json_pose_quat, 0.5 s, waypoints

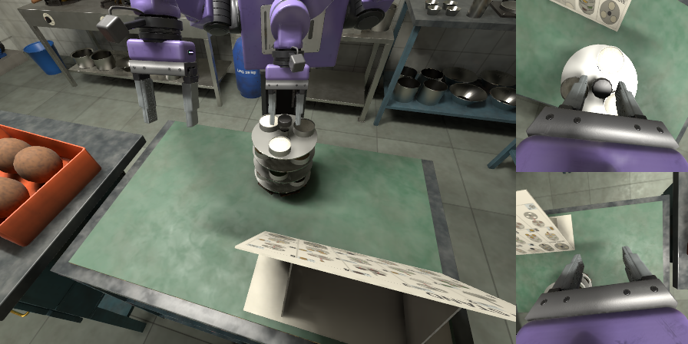R 628 -261 343, 42 -7 -91, -17 -98 0, 72. L 504 -41 231, 39 -3 -92, -6 -100 0, 52. Camera 979 -84 613, -63 -4 -78, -1 100 -5
{"right": {"position": [0.628, -0.261, 0.343], "rotation": [0.020, 0.972, -0.084, 0.217], "gripper": 0.072}, "left": {"position": [0.504, -0.041, 0.231], "rotation": [0.007, 0.979, -0.029, 0.202], "gripper": 0.052}}

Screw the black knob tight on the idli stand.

{"left": {"position": [0.504, -0.042, 0.230], "rotation": [0.001, 0.996, 0.084, 0.001]}}
